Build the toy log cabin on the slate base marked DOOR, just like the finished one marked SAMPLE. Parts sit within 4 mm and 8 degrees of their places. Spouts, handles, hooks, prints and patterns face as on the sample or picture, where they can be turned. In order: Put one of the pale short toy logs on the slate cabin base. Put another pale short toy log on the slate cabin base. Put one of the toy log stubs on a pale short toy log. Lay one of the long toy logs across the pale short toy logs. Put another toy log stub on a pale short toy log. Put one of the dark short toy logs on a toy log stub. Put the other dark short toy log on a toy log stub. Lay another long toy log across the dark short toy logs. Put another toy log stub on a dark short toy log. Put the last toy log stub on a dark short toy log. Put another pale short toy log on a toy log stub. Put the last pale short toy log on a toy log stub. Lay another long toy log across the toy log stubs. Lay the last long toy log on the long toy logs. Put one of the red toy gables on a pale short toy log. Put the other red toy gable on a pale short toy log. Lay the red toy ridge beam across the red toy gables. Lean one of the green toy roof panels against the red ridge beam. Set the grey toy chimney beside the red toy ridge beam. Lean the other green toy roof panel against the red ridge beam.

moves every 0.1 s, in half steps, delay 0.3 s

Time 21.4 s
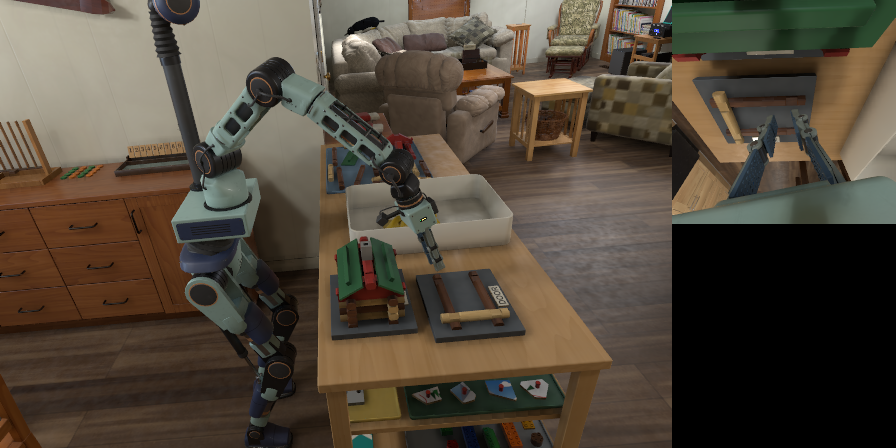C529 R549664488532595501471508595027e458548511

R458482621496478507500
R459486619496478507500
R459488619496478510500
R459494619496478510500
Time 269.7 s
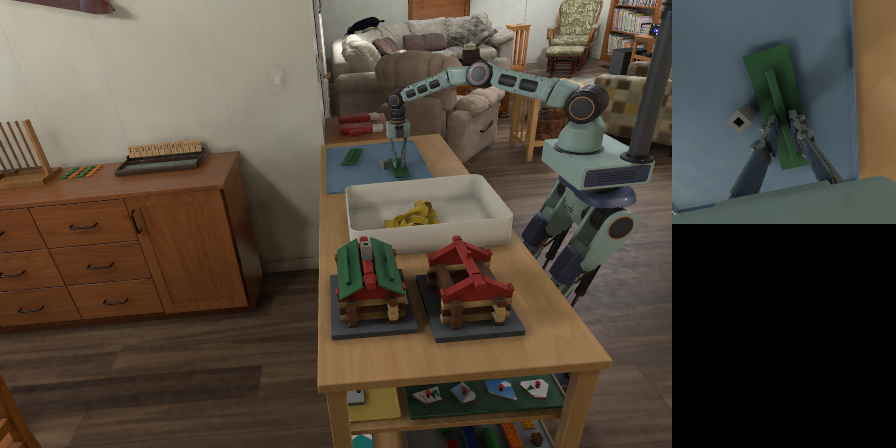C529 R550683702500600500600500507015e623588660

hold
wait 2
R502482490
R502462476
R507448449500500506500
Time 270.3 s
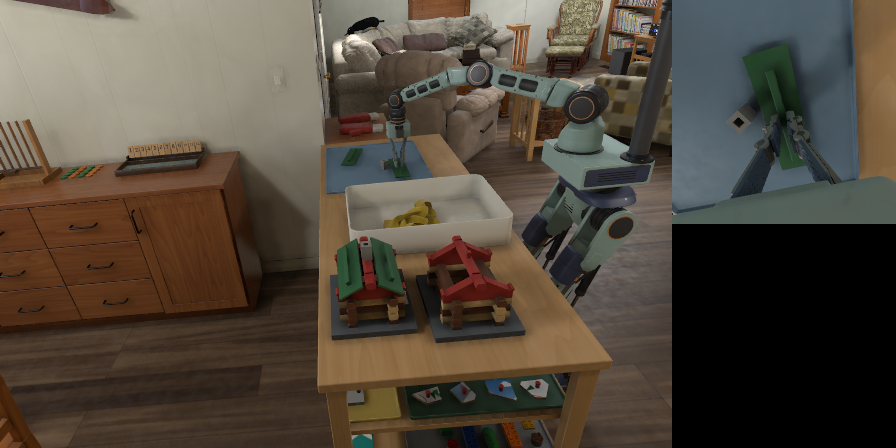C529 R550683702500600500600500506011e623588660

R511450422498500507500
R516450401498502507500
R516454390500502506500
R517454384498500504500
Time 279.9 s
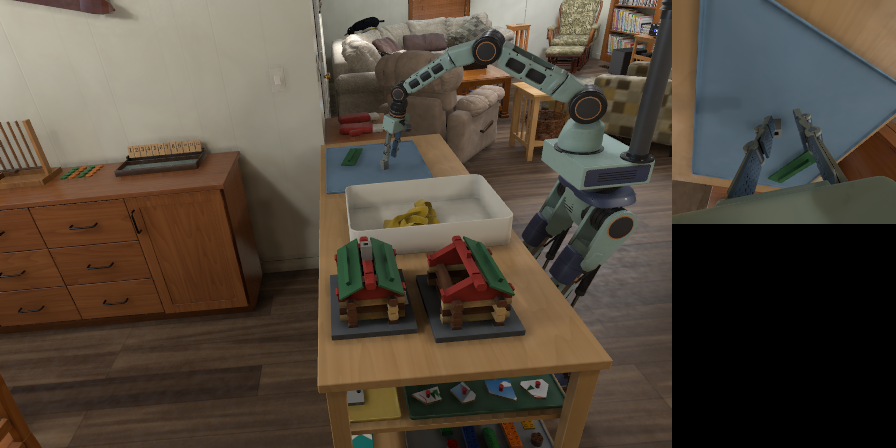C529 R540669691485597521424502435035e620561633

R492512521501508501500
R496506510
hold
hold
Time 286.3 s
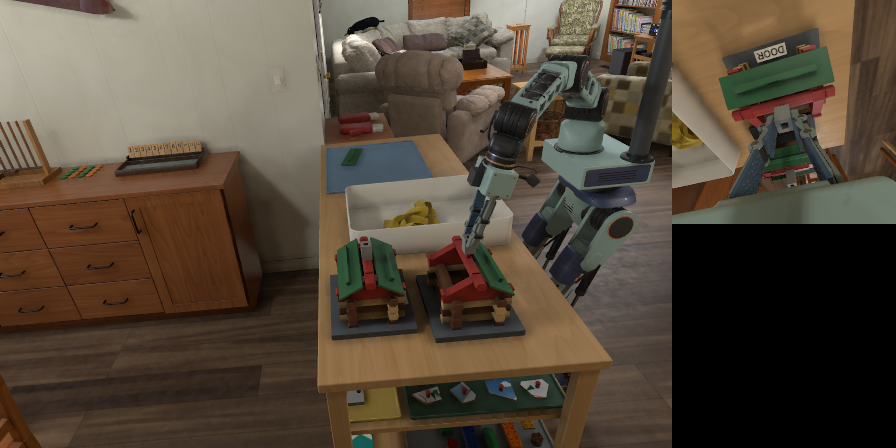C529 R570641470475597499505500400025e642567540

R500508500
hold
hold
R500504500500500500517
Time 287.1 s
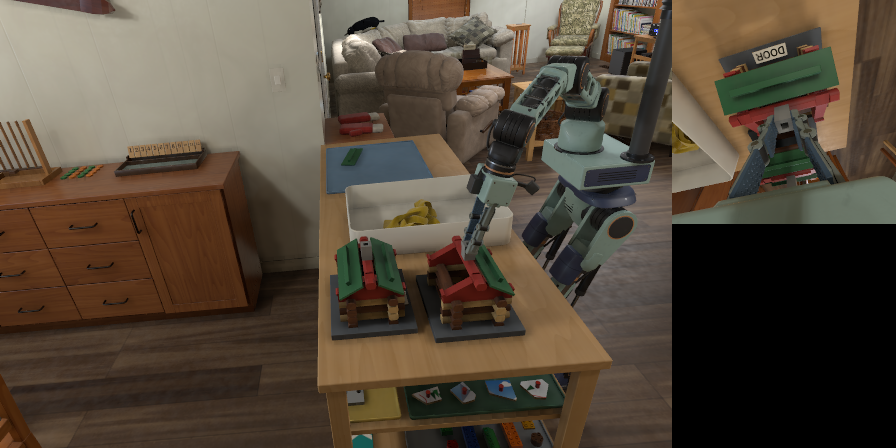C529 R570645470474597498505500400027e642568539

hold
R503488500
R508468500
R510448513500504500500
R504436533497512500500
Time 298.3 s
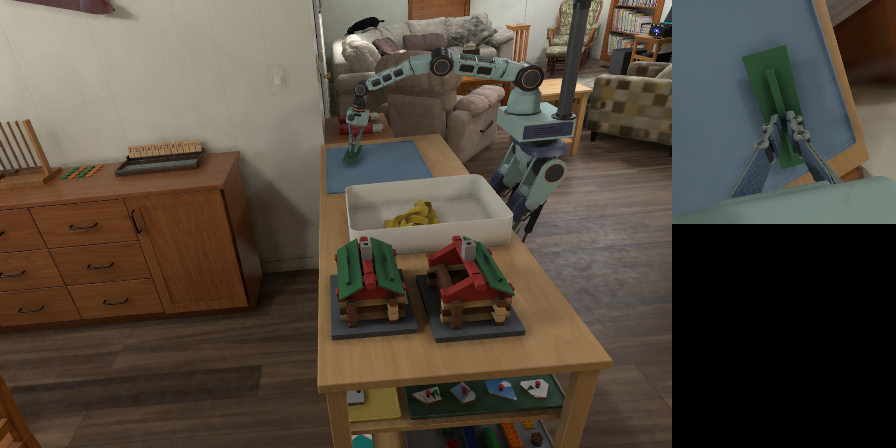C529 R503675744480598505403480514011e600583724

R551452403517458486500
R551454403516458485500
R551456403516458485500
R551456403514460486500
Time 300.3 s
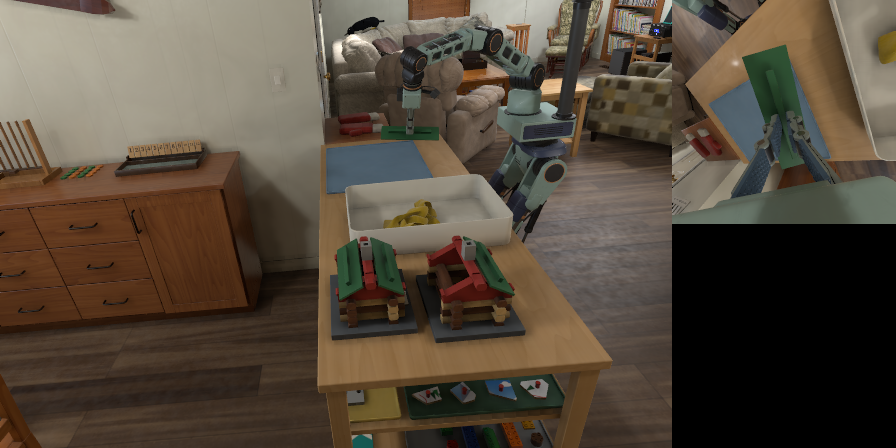C529 R558627644501591540488540409011e627562669

R501500499
hold
hold
hold
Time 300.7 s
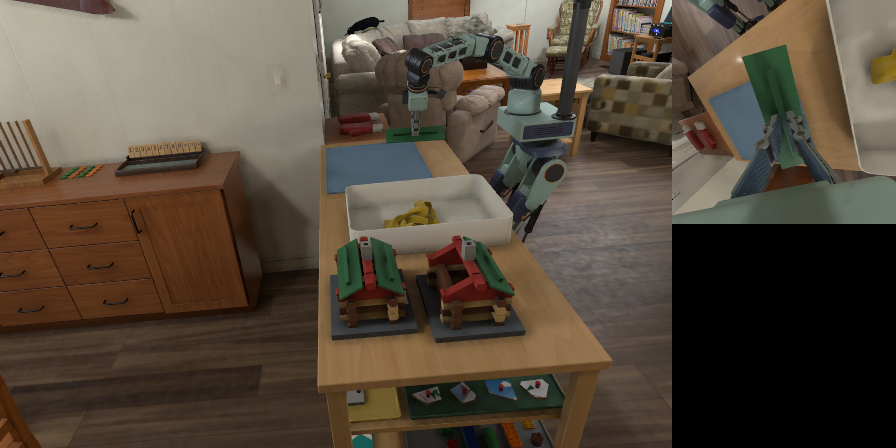C529 R561627639502591542496542409011e627567666

B500501500
B500502500
B500503500
B500504500
B500506500
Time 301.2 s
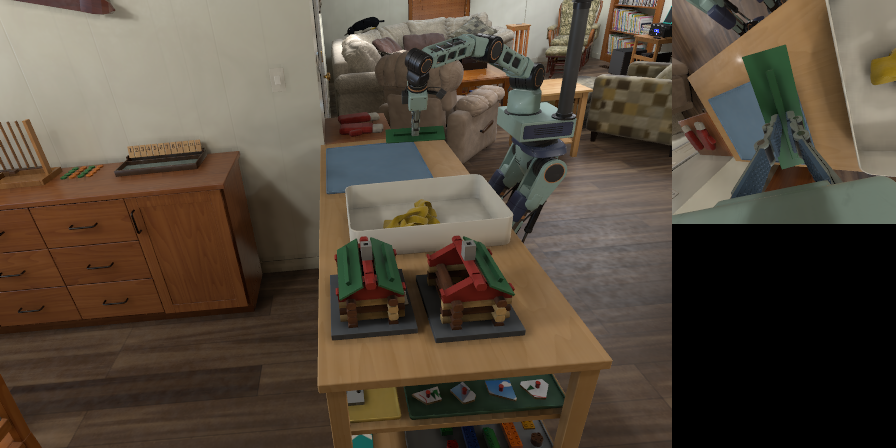C529 R561627639502591542496542409011e627567666

B500507500
B500508500
B500509500
B499510500
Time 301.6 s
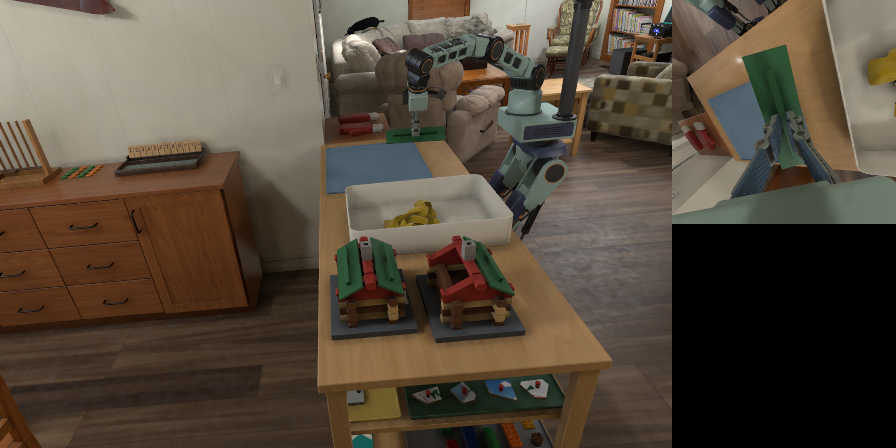C529 R561627637502591542496542409011e627567664

B499512499
B500513499
B500514500
B500515500
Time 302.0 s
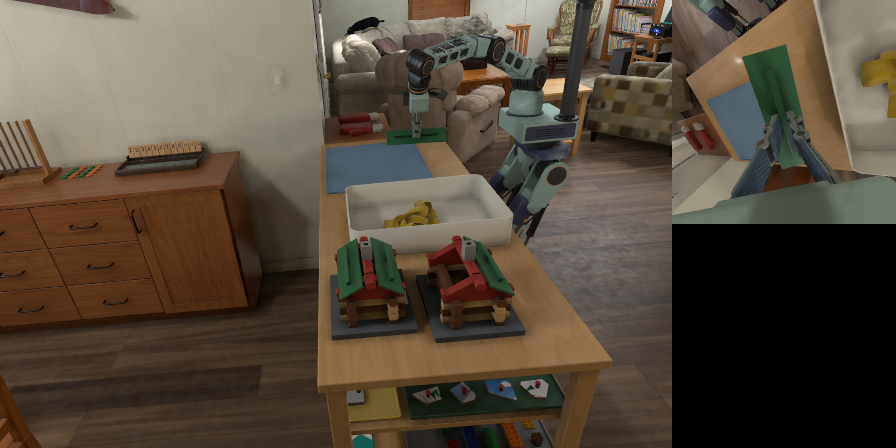C529 R561627633502591542496542409011e627567660

B500516500
B499518500
B499519500
B500520499
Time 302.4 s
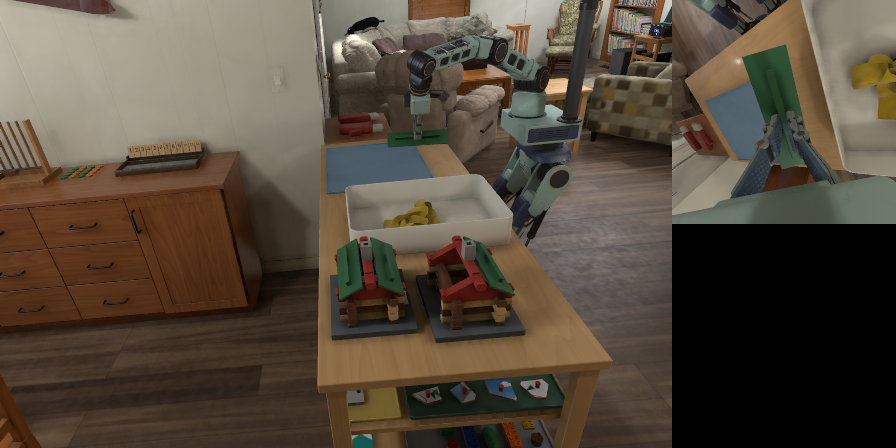C529 R561627628502591542496542409011e627567654

B500520499
B499522500
B499523500
B500524500
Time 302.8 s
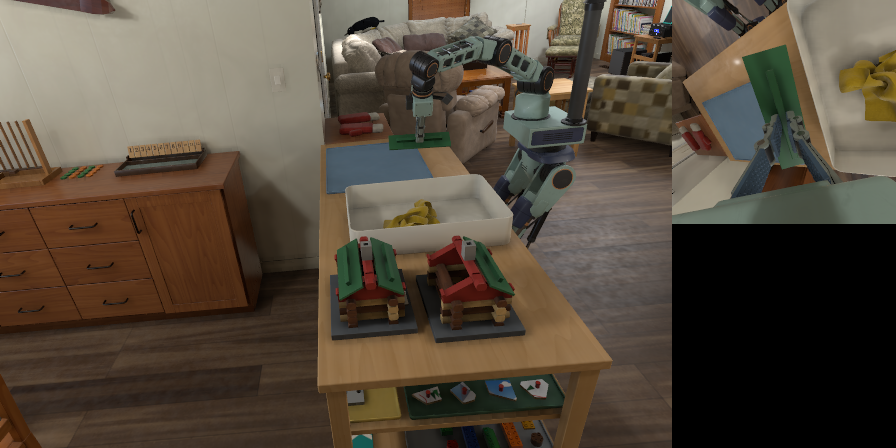C529 R562627619502591542496542409011e628567646

B500525499
B499526499
B499527499
B499528500
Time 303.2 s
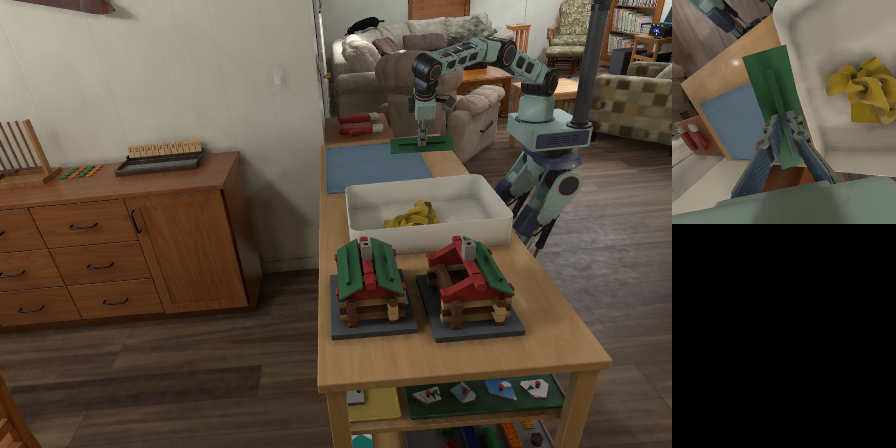C529 R562627610502591542496542409011e629567636

B500529500
B500529500
B499531499
B499532499
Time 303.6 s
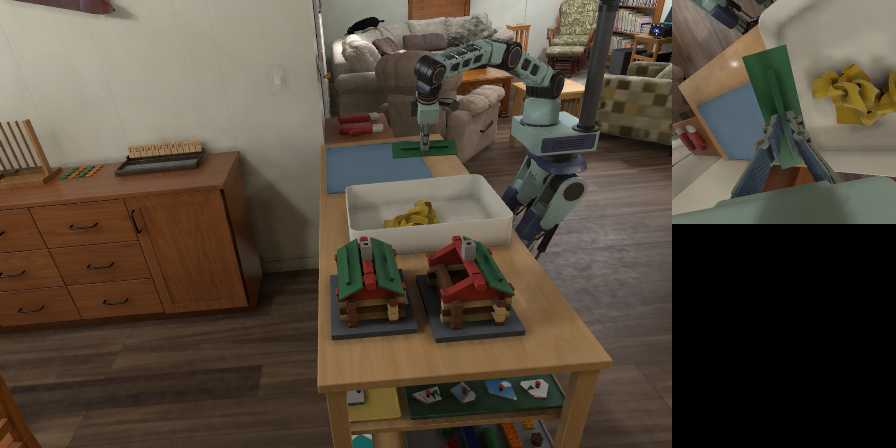C529 R563627598502591542496542409011e629567624

B499532499
B499532500
B499534500
B500535499
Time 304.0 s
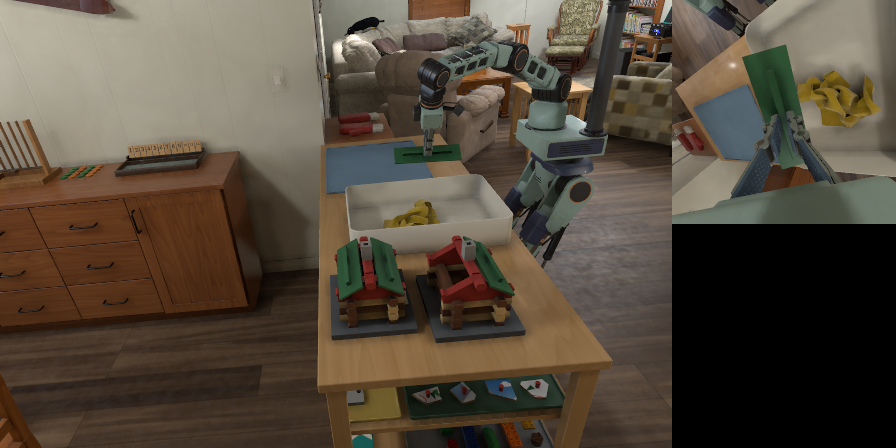C529 R563627585502591542496542409011e630567611

B500535499
B499535499
B499536500
B499537500
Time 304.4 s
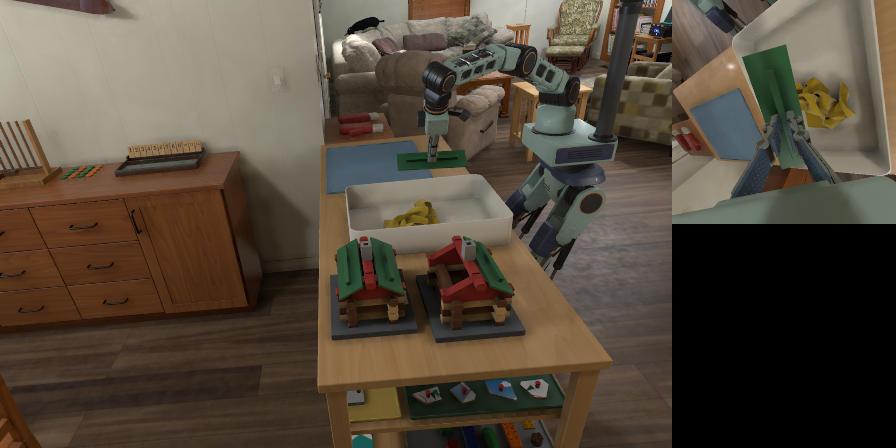C529 R564627570502591542496542409011e631567597

B499537499
B499538499
B499539499
B499539499
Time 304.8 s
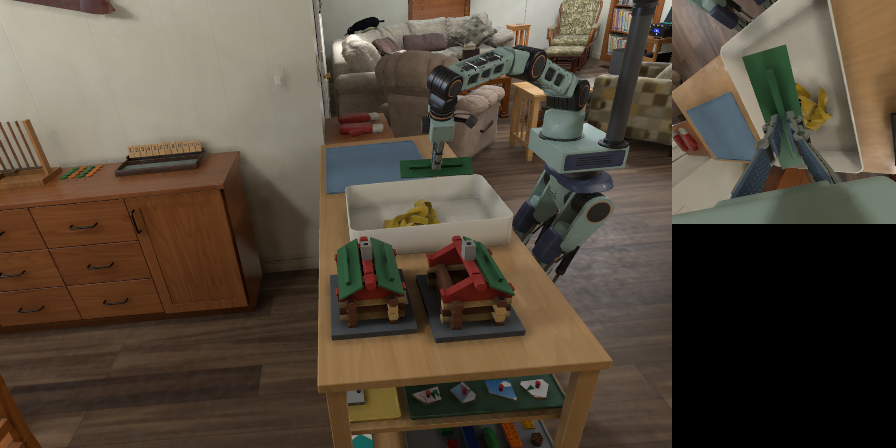C529 R565627555502591542496542409011e631567581

B499539499
B499540500
B499540500
B499540499
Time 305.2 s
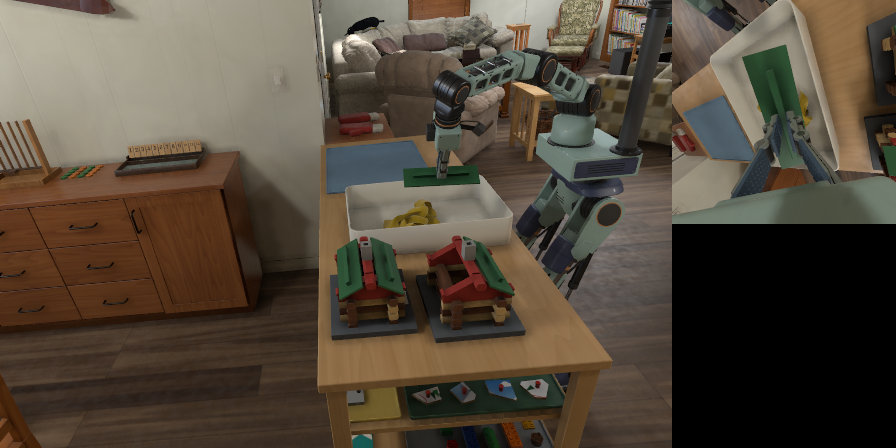C529 R566627538502591542495542409011e632567564

B499541499
B499541499
B500541499
B500541499
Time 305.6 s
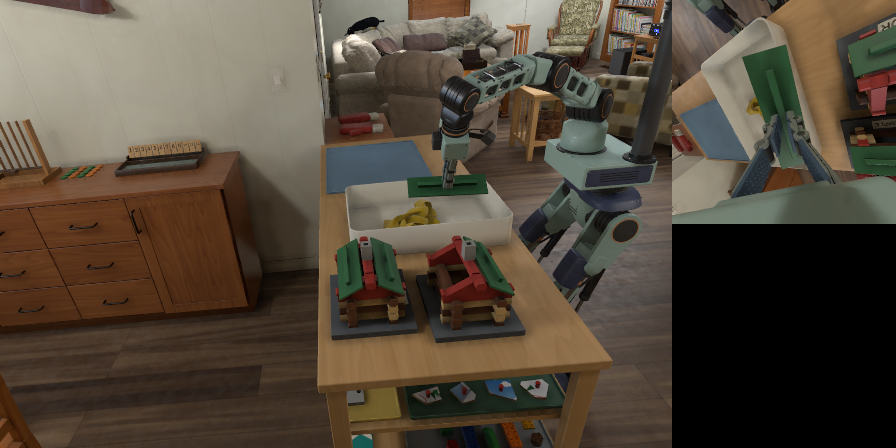C529 R566627521502591542495542409011e633567547

B499540500
B499541500
B499541499
B499542499
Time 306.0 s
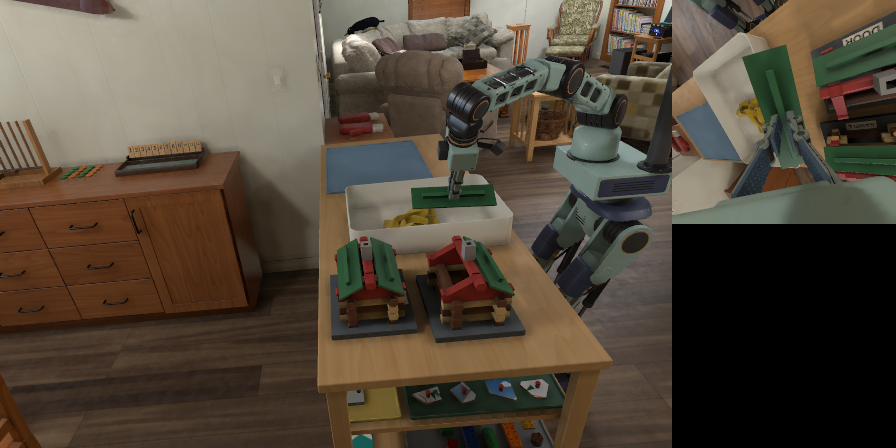C529 R567627503503591542495542409011e633567529

B499541499
B499541499
B499541499
B499541499
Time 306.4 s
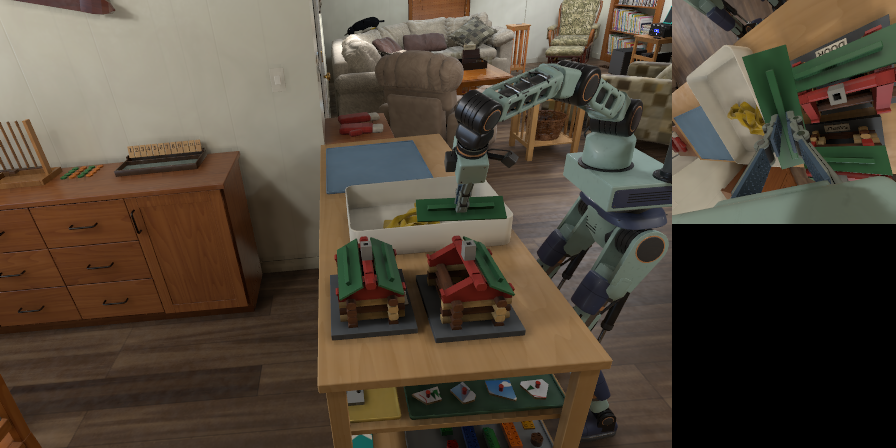C529 R567627486503591542495542409011e634567511

B499541500
B499541500
B499540499
B499540499
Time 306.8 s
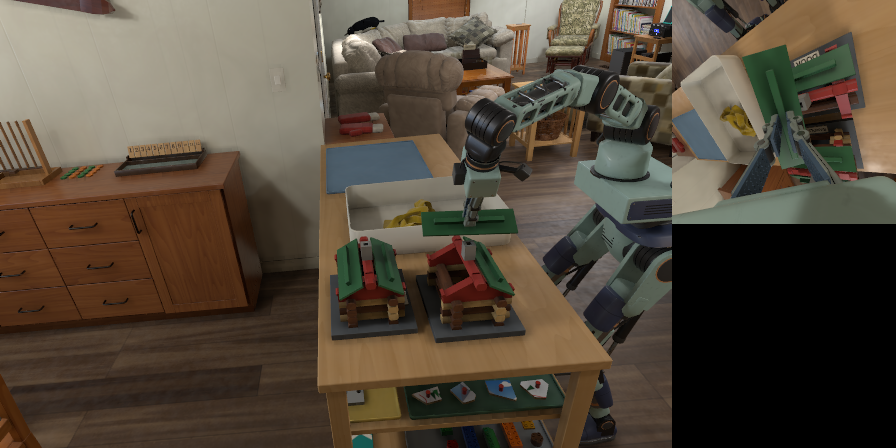C529 R568627468503591542494542409011e635567493

B499539499
B499539499
B499538499
B499539500
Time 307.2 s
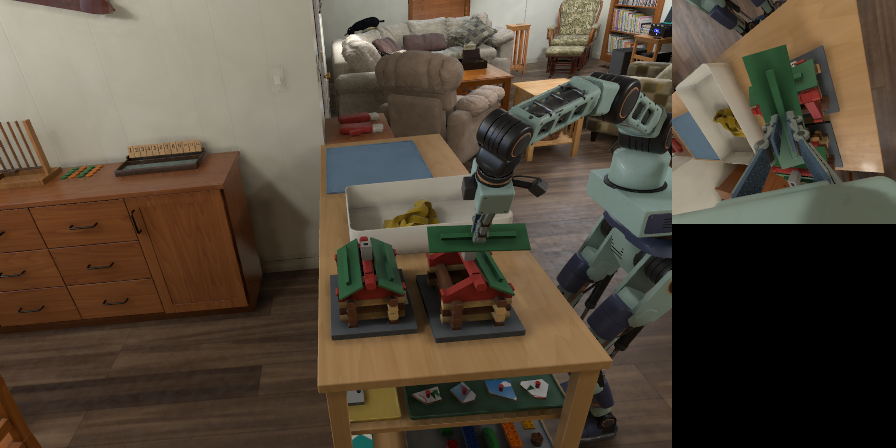C529 R569627450503591542494542409011e636567476

B499538500
B500537499
B500536499
B499536499
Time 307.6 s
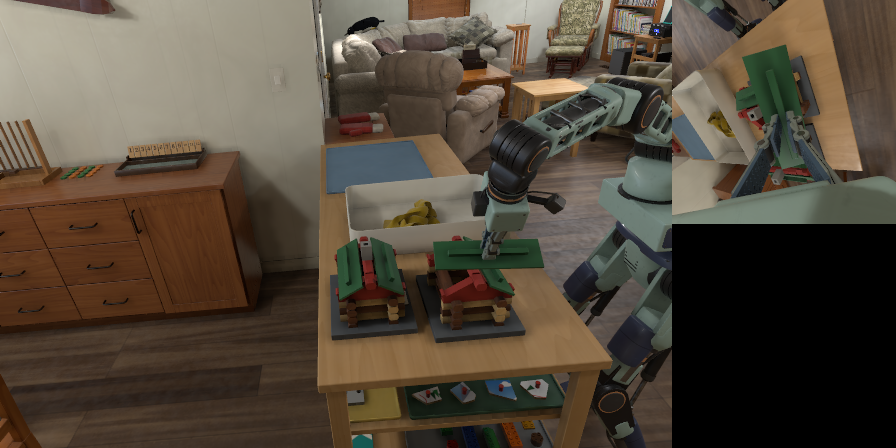C529 R569627434503591542494542409011e636567459

B499536500
B499535500
B499534499
B499533499
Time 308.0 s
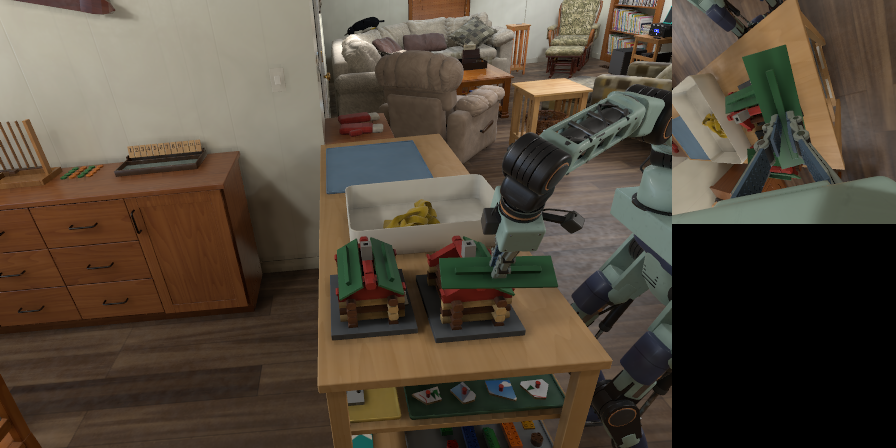C529 R570627418503591542494542409011e637567443

B499533499
B500532500
B500531500
B499530499
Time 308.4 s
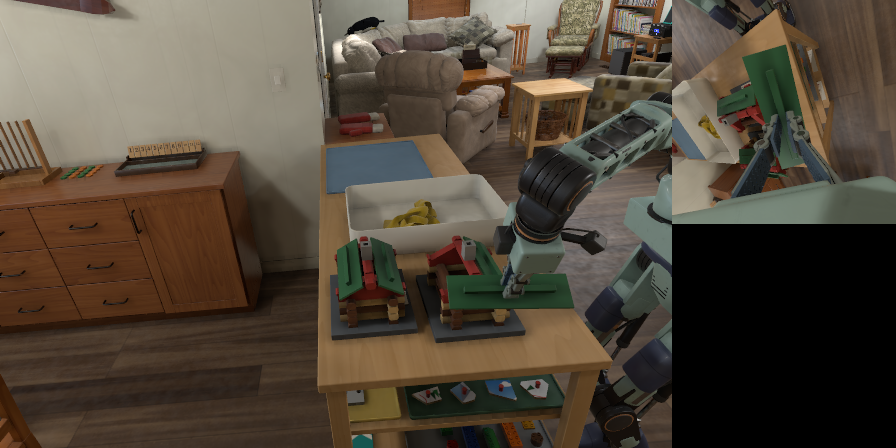C529 R570627403503591542494542409011e637567428

B499529499
B499528500
B500528500
B500527499
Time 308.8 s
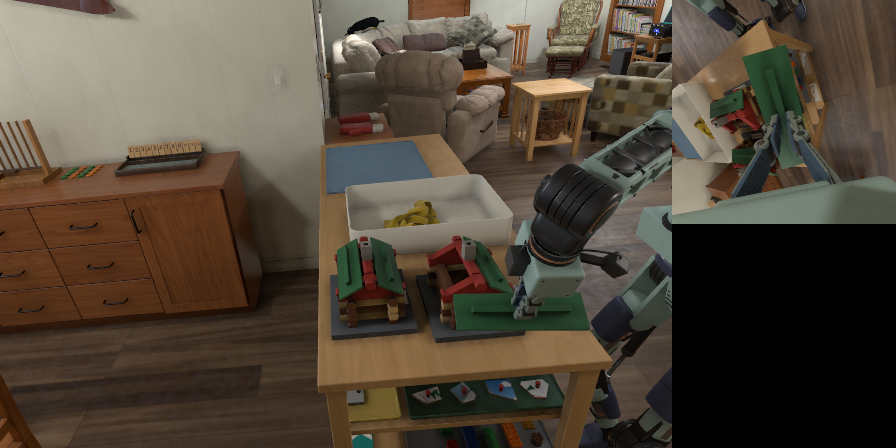C529 R570627389503591542494542409011e637567414

B499526499
B499525500
B499523500
B500522499
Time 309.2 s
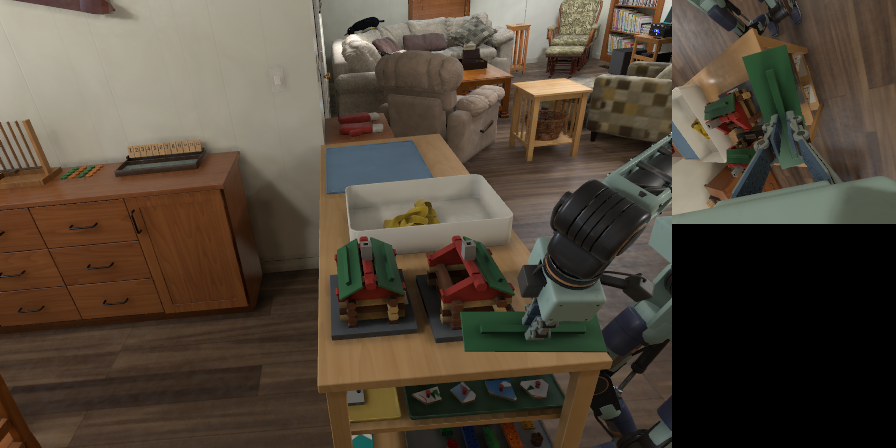C529 R571627377503591542493542410011e638567402

B500522499
B500521500
B499519500
B499518500
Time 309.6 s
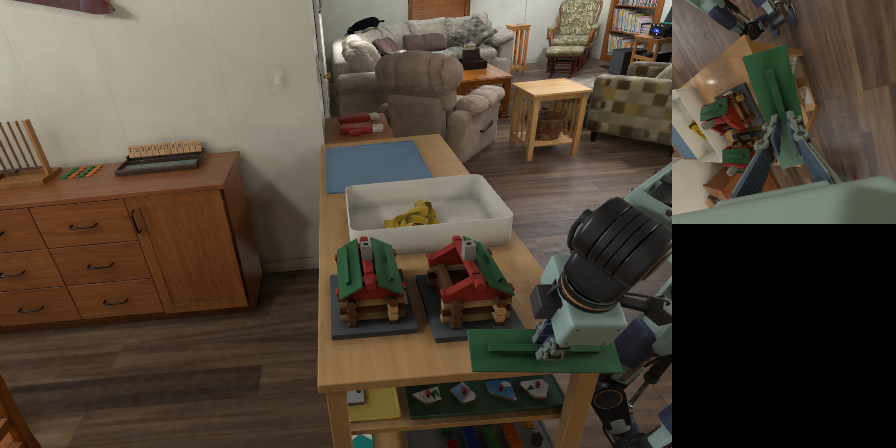C529 R571627367503591542493542410011e638567392

B500517500
B500516500
B500515499
B499513499
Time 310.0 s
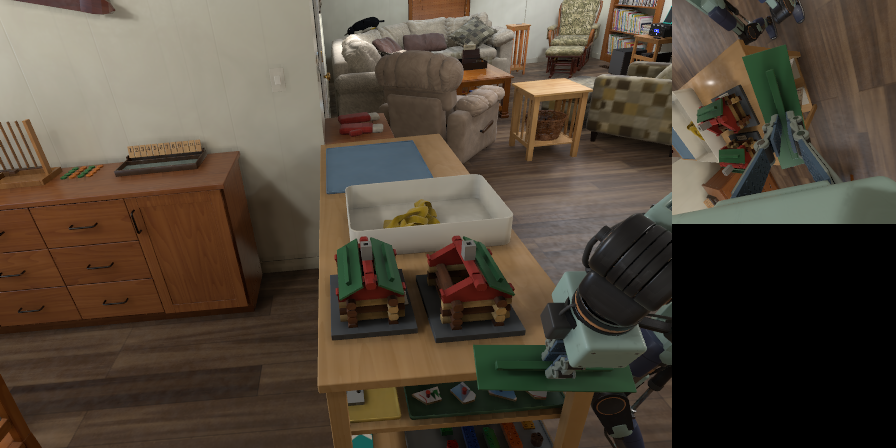C529 R571627359503591542493542410011e638567383

B499512500
B500511500
B500510500
R500500500 B500509500
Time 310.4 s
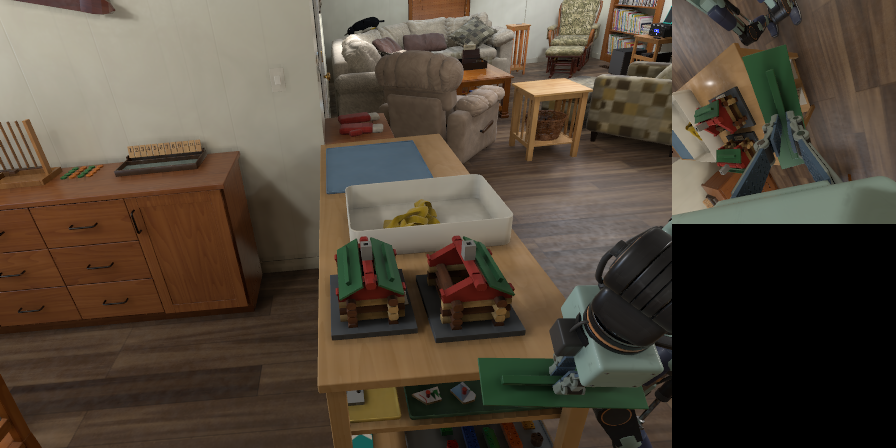C529 R571627352503591542493542410011e638567377

B500508500
B500506500
B500505500
B500504500
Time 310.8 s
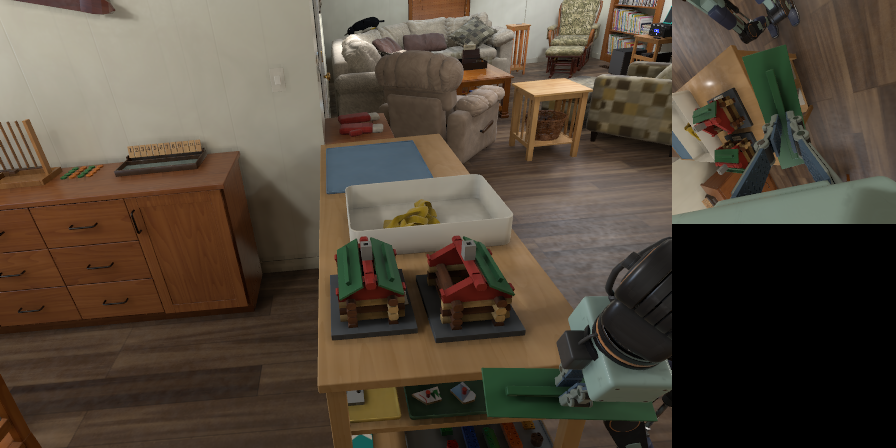C529 R571627348503591542493542410011e638567372

hold
hold
B500501498
B500503494
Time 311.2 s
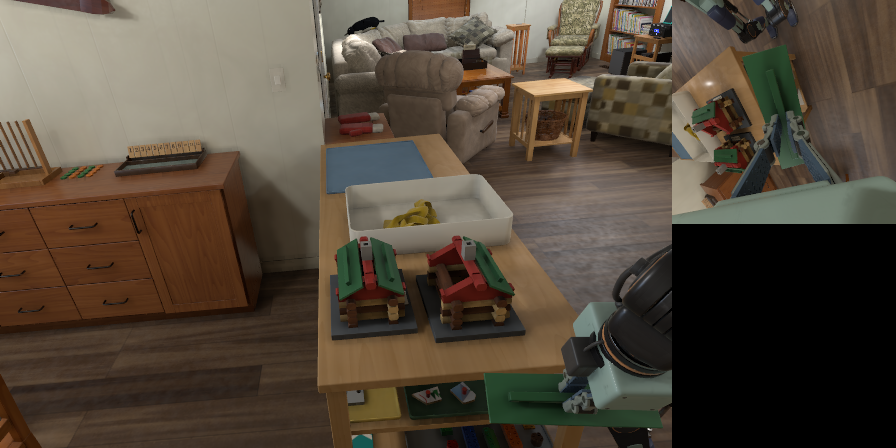C529 R571627346503591542493542410011e638567370

B500506489
B500509483
B500512478
B501515472
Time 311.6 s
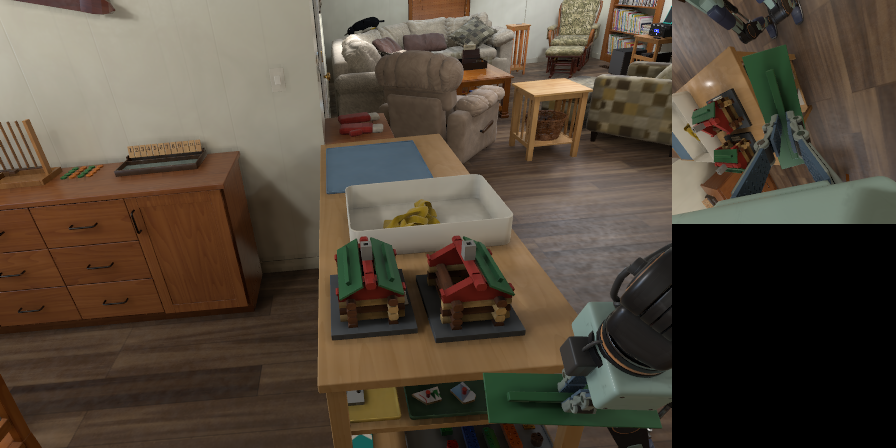C529 R571627346504591542492542410011e638567370

B501518467
B501520462
B501522457
B502525453
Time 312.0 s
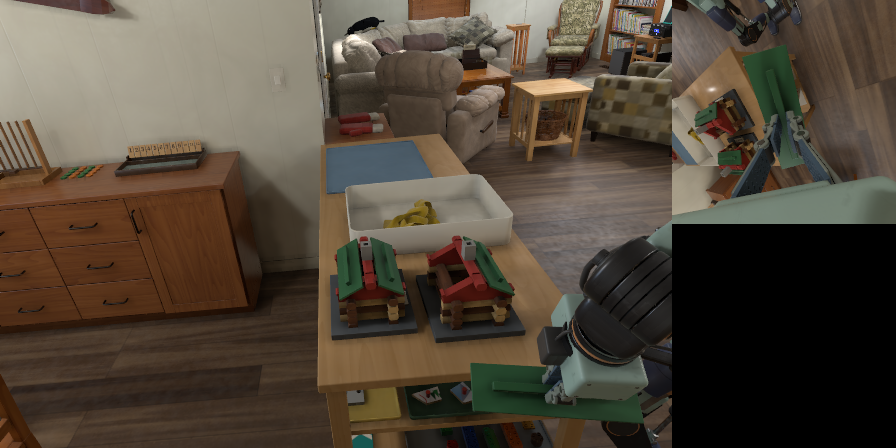C529 R566627350506591541487542410011e635567369

B502527448
B502529445
B502531441
B503533438
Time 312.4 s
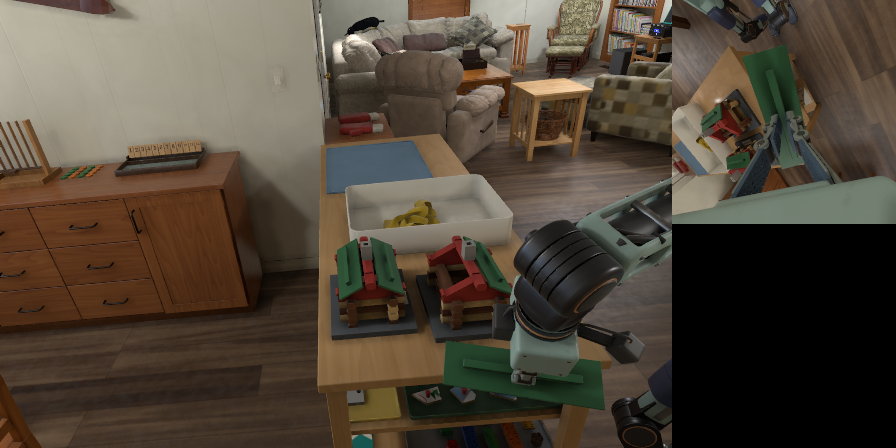C529 R557627359512591540475542413011e628567370

B503534435
B503535432
B503536430
B503537428
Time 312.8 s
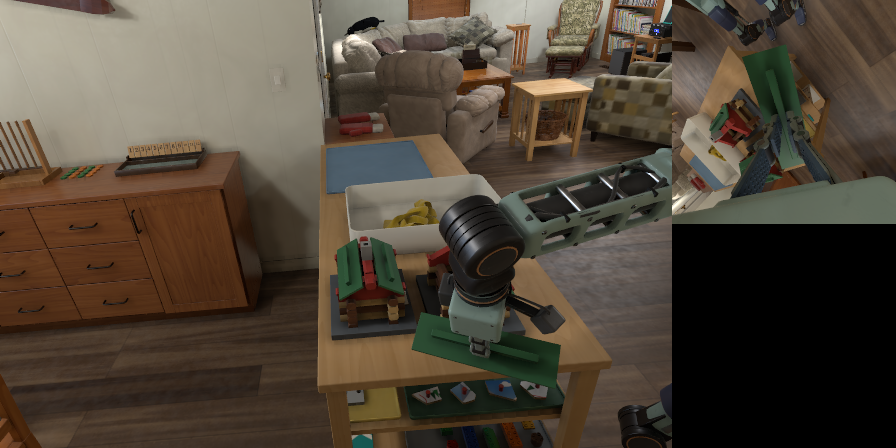C529 R547627374519591538460542418011e618567371

B504539426
B504539426
B504539426
B503539425
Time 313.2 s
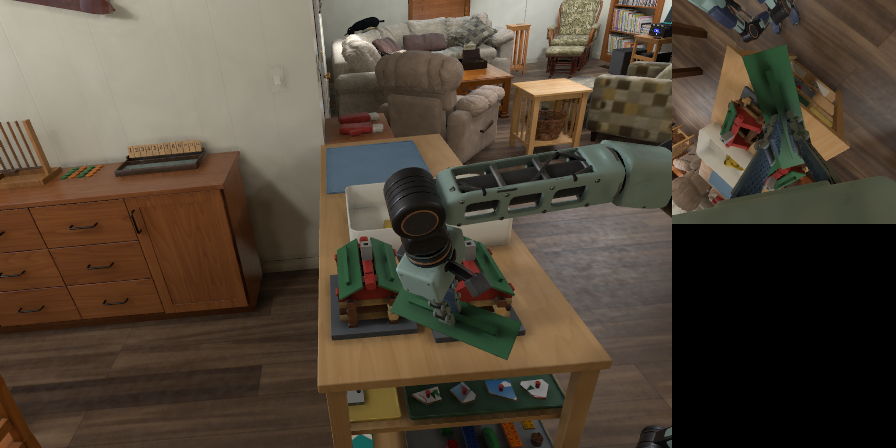C529 R538627393526591533444542429011e608567376

B503539425
B503538426
B504538427
B504537429
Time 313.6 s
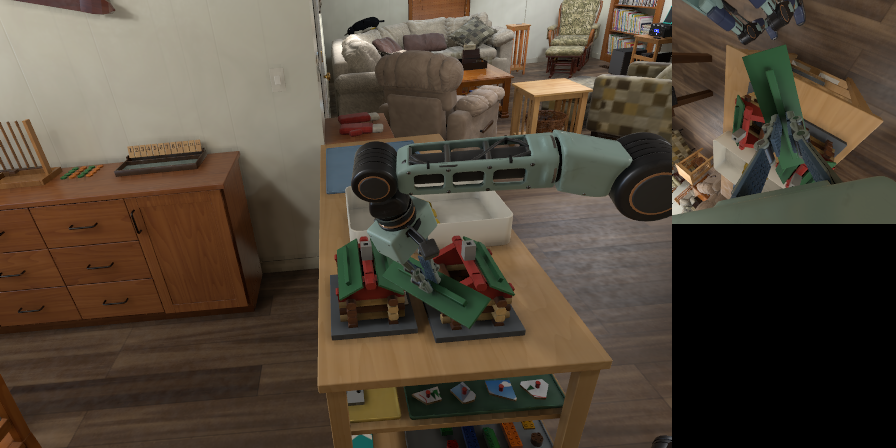C529 R534627415533591526429542444011e597567383

B503537430
B503535433
B503534435
B502532439
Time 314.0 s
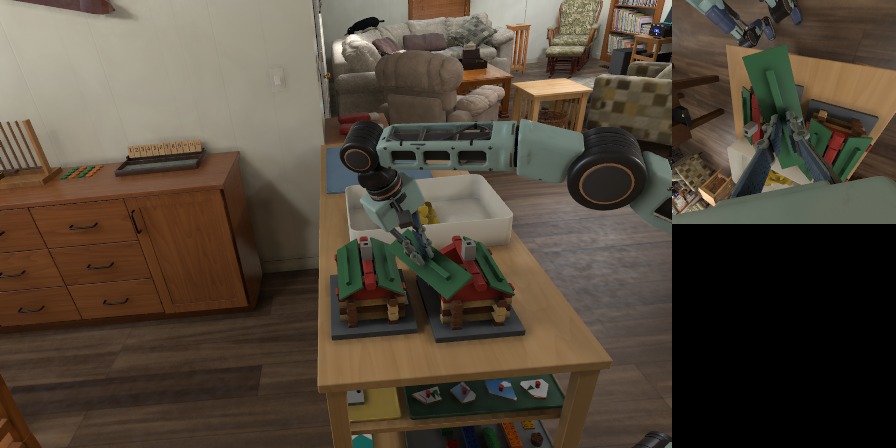C529 R534627438538591518418542461011e589567392

B502530442
B502528446
B502526450
B502524453
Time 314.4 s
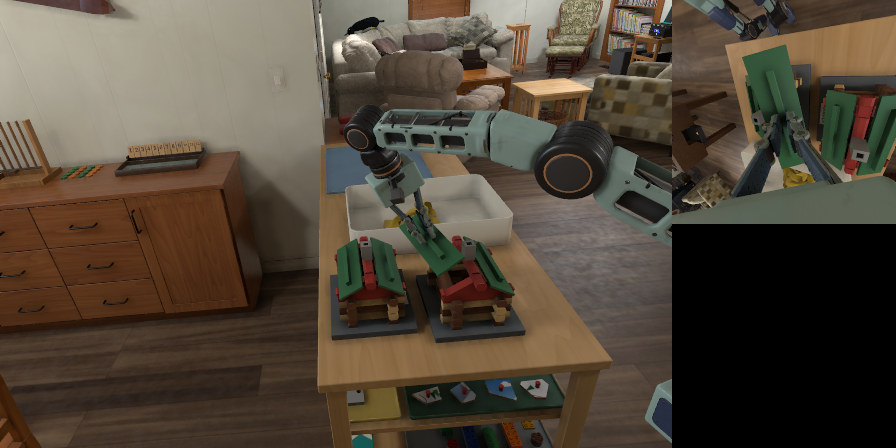C529 R539627457541591510412542478011e584567401

B501522458
B501519464
B501517469
B501514474
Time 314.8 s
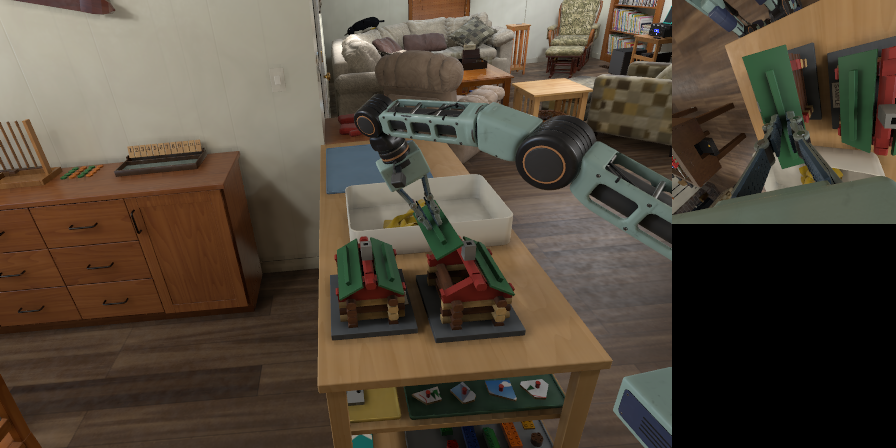C529 R546627471542591503410542492011e581567409

B500511479
B500508484
B500505490
B500502495
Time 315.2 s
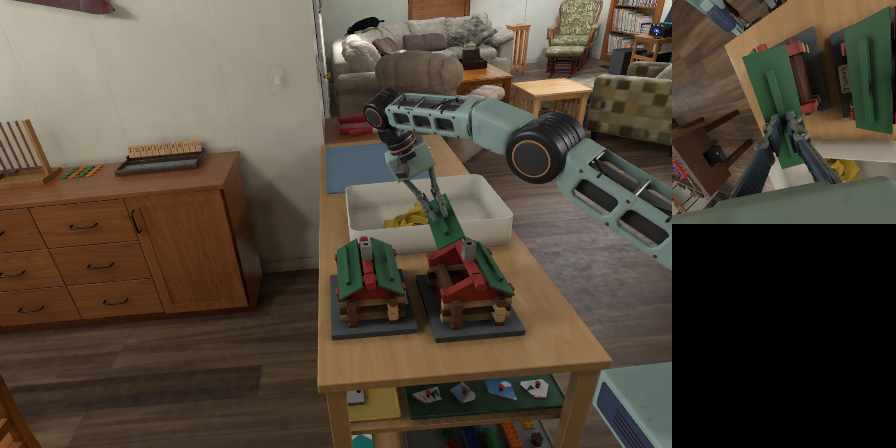C529 R551627480542591499409542501011e579567414

hold
hold
hold
R496512487500498500500
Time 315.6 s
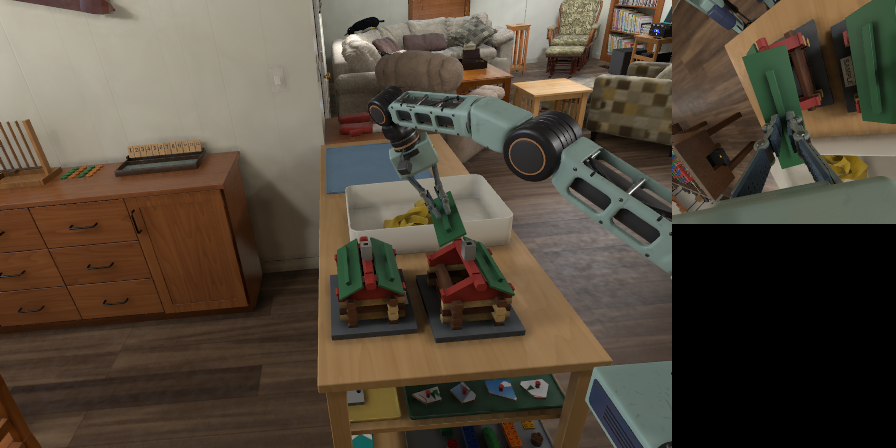C529 R553627482542591498409542504011e579567416

R492524474500496500500
R489538460500494500500
R487550452500494500500
R487562454500492500500
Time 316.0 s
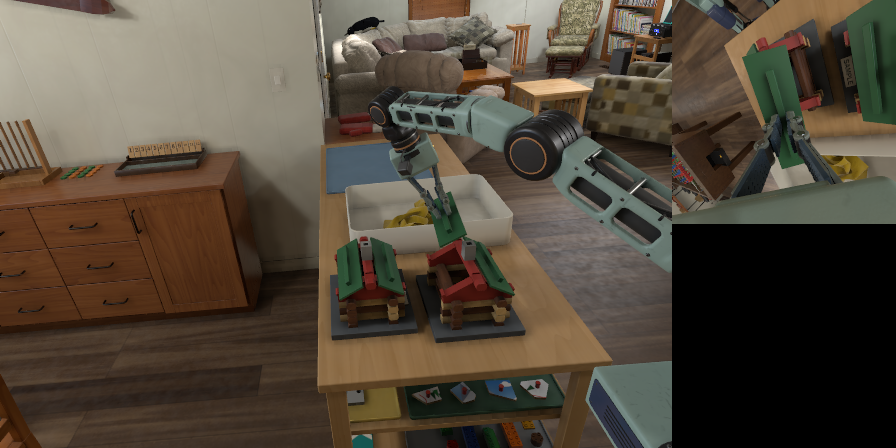C529 R553628482542591498409542504011e579565415

R489568463500492500500
R496562476500494500500
R502550487500496500500
R503534494
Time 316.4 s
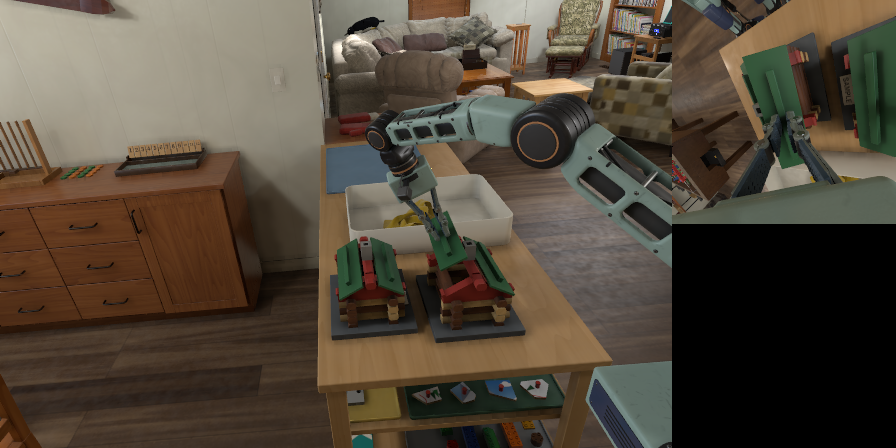C529 R550639472542591501409542499011e578558408

R503520497500498500500
hold
hold
hold
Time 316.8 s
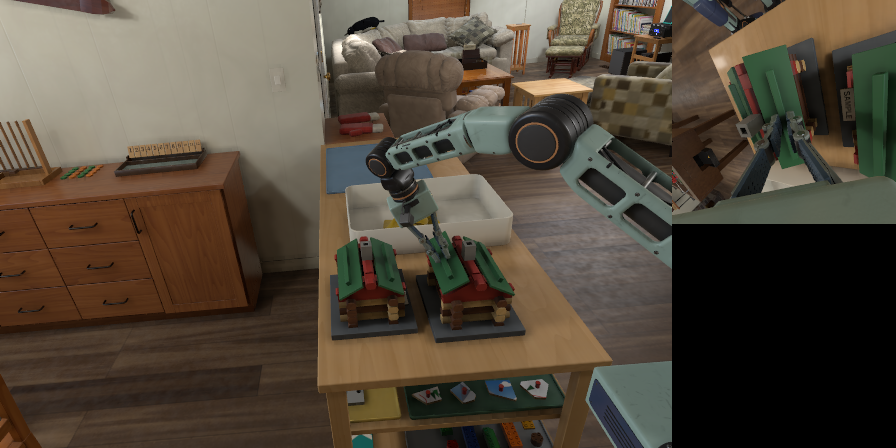C529 R550650468543590502410543496011e577558407

R500500500
hold
R504506502500500497500
R508512503500500494500
R510516502
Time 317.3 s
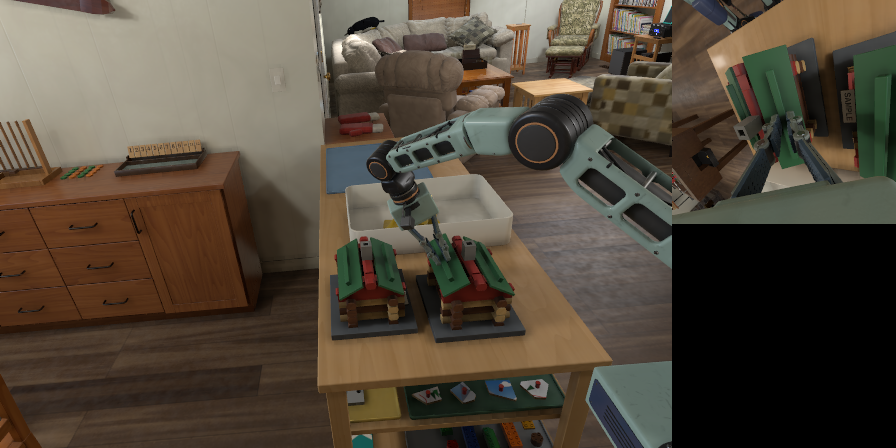C529 R550651468543590502410543495011e577558406

R508516500
R508512500
R506510500
hold
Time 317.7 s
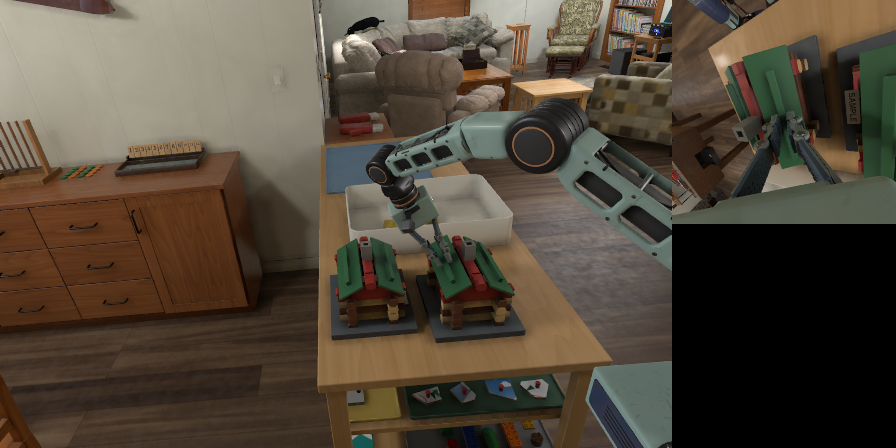C529 R552654468545589502411545495011e576559407

hold
R500502500500500500510
hold
hold
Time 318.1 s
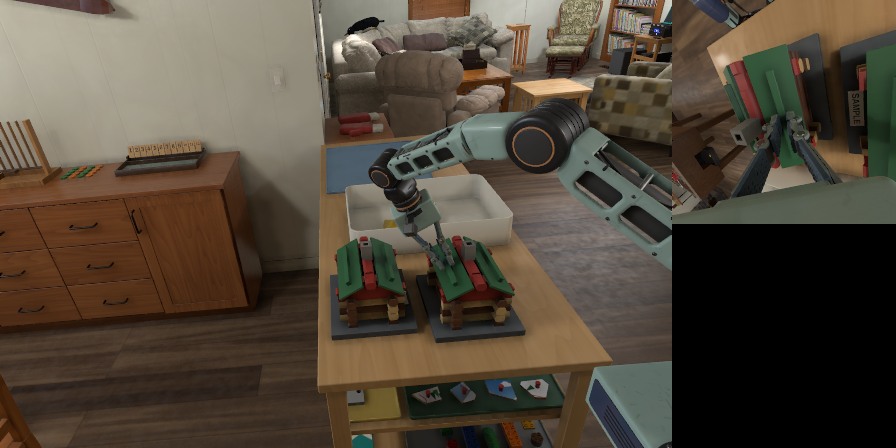C529 R553655469545589502411545495011e576559407

hold
R500496500
R494478497
R490456493
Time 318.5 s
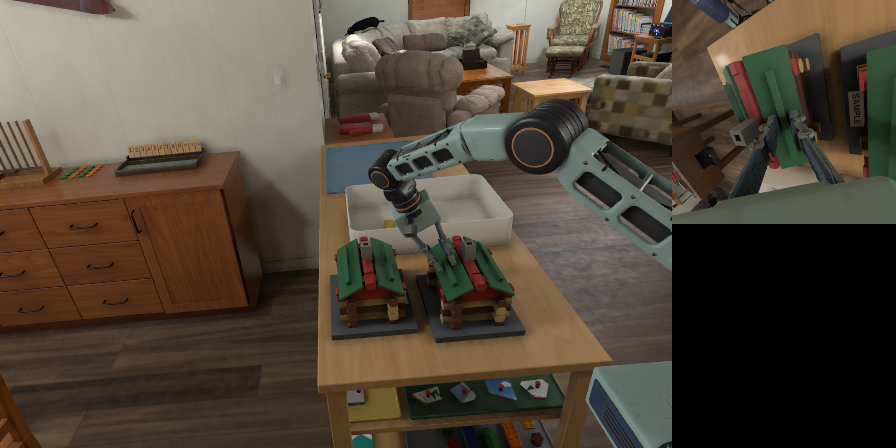C529 R553656469545589502411545495021e576560407

R502432482
R519416468500500500539
R538418450
R551430437
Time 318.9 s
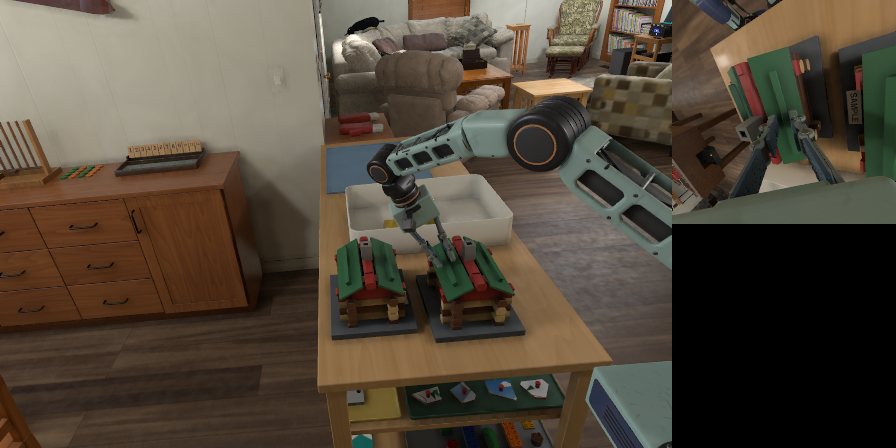C529 R552651468545589502411545495021e576558406

R549448442
R542462454
R527478471499500499500
R516488482
